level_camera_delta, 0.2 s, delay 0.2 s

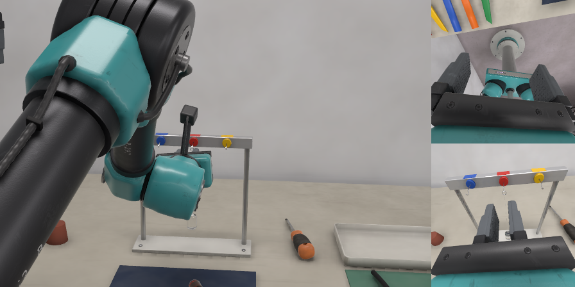R -45 311 1020, 5 6 100, 99 -9 -5, 18. L -365 104 851, 0 100 0, 92 0 -40, 94. Camera 525, 0 26 96, 100 -2 0

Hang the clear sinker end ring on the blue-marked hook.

R501503505508504511500
